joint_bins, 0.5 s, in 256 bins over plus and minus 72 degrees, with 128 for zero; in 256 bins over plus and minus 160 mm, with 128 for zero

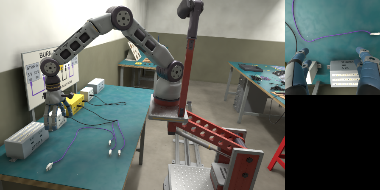R joints -35 46 84 4 55 -53, 789 370 112, -10 0 -99, 9 100 0, 124, tips 19 -70 147, 18 70 147, -18 70 147, -18 -69 147. Torso joints 409. Base. Camera 363 1203 570, 5 -94 -34, -99 -8 6

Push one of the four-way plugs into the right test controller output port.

124 119 148 125 120 98 182 128 138 128 128 114 128 128 114 128 128 142 128 128 128 128 128
